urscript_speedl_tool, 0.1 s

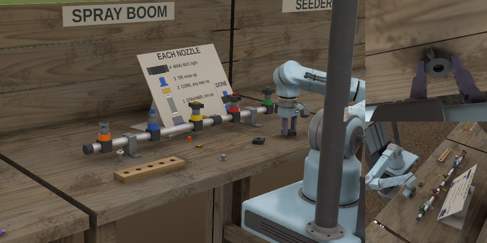R 358 535 1812, 1 100 0, 76 -1 65, 33. Base. Camera 1375, 0 27 96, 100 -1 0

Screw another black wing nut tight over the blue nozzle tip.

speedl(in_tool([0.037, -0.096, -0.136, 0.00, 0.00, 0.00]), a=5)
rq_move(172)
set_base([0.000, 0.000, 0.00])
